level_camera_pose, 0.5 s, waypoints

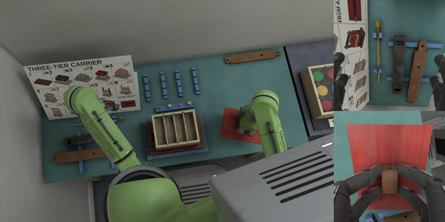R 287 1120 254, -1 100 0, -17 0 -99, 16, tips 19 -15 146, 18 17 146, -18 16 147, -18 -16 146. L -254 1074 260, 0 100 0, 16 0 -99, 126, tips 18 74 147, 18 -74 147, -18 -74 147, -18 74 147. Base. Camera 1235, -1 96 26, 100 1 0
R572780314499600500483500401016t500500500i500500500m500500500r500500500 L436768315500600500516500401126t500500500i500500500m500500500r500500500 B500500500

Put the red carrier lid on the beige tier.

R558758327500600500494500400001t500524488i500466482m500466482r500532482 L436769315
